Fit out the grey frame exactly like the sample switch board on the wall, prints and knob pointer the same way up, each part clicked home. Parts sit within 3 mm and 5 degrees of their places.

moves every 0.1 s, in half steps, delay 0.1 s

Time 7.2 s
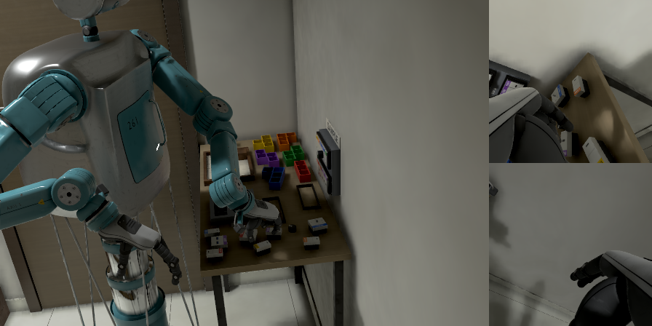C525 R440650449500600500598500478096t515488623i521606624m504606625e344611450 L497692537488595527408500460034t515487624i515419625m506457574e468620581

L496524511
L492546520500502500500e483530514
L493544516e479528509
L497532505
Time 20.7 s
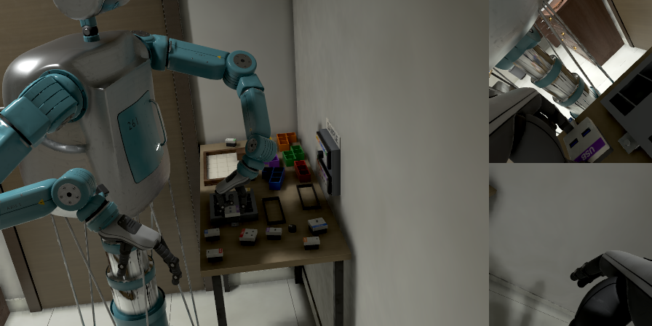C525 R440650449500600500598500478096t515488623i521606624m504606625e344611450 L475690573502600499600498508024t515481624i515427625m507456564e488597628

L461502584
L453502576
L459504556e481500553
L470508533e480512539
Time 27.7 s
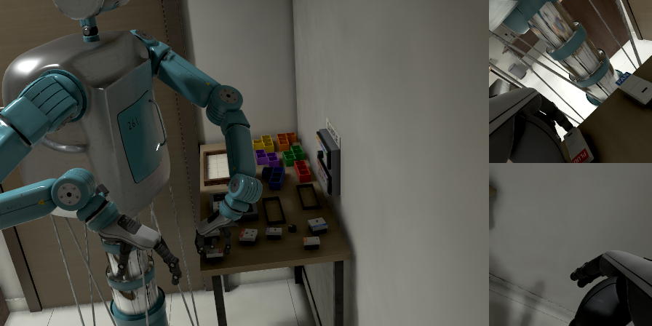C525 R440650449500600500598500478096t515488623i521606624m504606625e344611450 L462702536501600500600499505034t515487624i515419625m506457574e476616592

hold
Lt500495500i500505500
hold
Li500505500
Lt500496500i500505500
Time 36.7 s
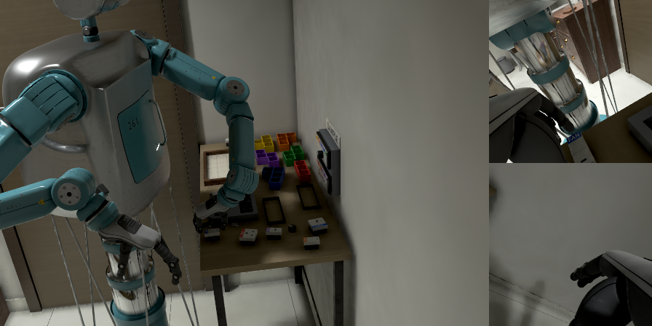C525 R440650449500600500598500478096t515488623i521606624m504606625e344611450 L459701562499596529599498510033t515487624i515419626m507457574e480614604

L500506500
hold
hold
Lt500495500i500505500
hold
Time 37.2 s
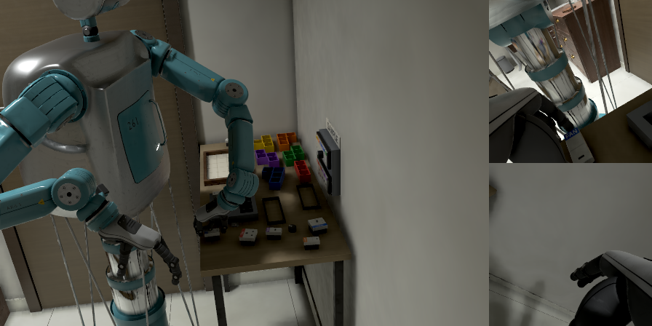C525 R440650449500600500598500478096t515488623i521606624m504606625e344611450 L459702562499596529599498510033t515487624i515419626m507457574e480615603

Lt500495500i500505500
Lt500496500i500505500
Lt500496500i500505500
Lt500495499i500507499m500500499
Lt501487497i501513497m500500497
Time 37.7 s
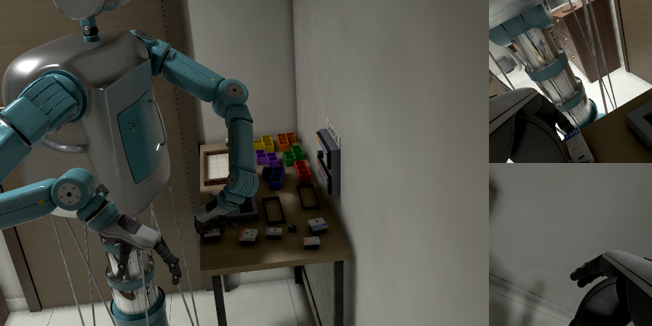C525 R440650449500600500598500478096t515488623i521606624m504606625e344611450 L459702562499596529599498510025t515482624i515426626m507457574e480615604

Lt501480496i502519495
L500482500m500500497
L500448502t501479496i502519496m500500497
L512436508500484500500m500500497
L528454516500454502500m500500497
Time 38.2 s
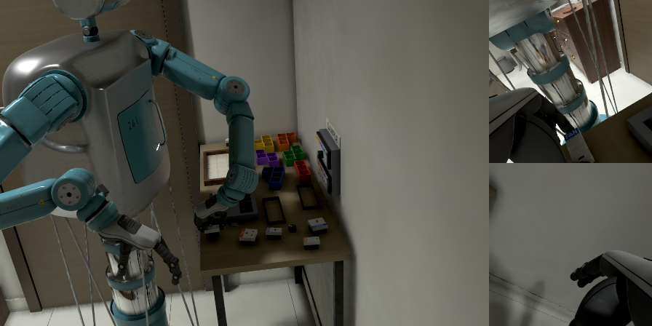C525 R440650449500600500598500478096t515488623i521606624m504606625e344611450 L459695562499596529599498512024t515481624i515426625m507457570e484610608

L541476528498432502500
L549490534498424500500t502481496i503520495m500500497
L551496536498422500500
L551498536498420500500m500500497
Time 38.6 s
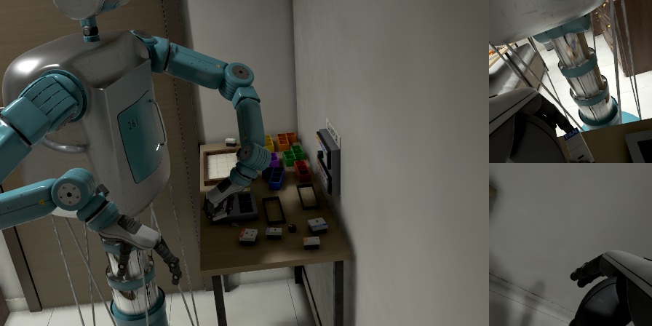C525 R440650449500600500598500478096t515488623i521606624m504606625e344611450 L468690568485596524581498558024t515480624i515426625m507457566e484607629

L549500536498420500500e478484595
L543500538498420500500
L541500538498420500500m500499499
L539500538498420500500
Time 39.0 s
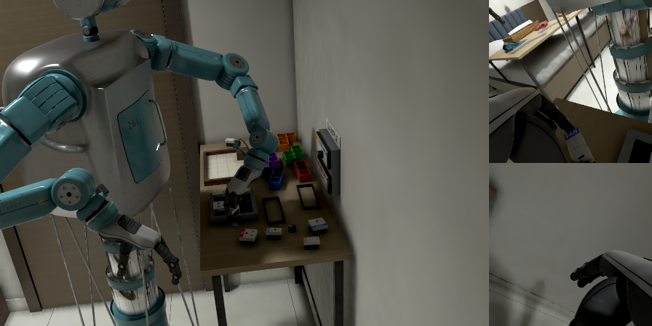C525 R440650449500600500598500478096t515488623i521606624m504606625e344611450 L477690575474596510534499594024t515480624i516426625m507457564e478604649

L537498539500422500500
L535500539500422500500
L528500533498434500500
L515498519498458500500
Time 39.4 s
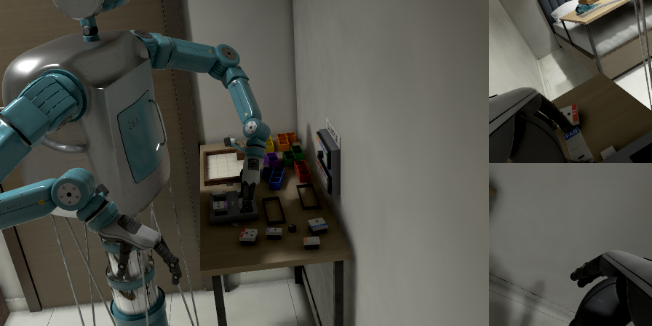C525 R440650449500600500598500478096t515488623i521606624m504606625e344611450 L485690583473596494476499597024t515480624i516426625m507456564e472599662

L508500510500476500500
L508500508500484500500
L507500511500484500500
L503500505498484500500e517470492
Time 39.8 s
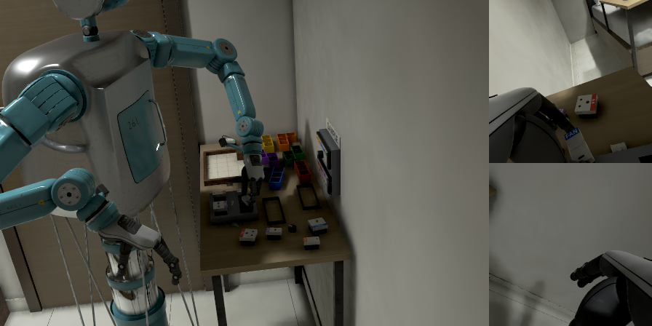C525 R440650449500600500598500478096t515488623i521606624m504606625e344611450 L487690586474596488458500591024t515480624i516426625m507456563e472595663

L497500497496484501500e543450464
L506500507500484500500e552436449
L515500519504482499500e528456471
L511500522502478500500e499486504
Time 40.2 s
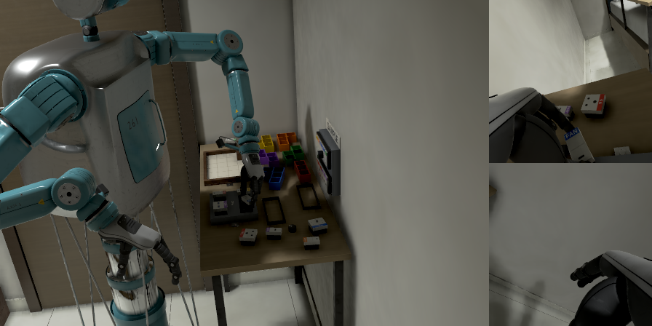C525 R440650448500600500598500478096t515488623i521606624m504606625e344611450 L489689587476596484447501585024t515480624i516426625m507456563e480585656

L505502523500470500500e484504522
L506502525500462500500e481504527
L508500527502460500500e483502524
L503500532500452500500e477506528
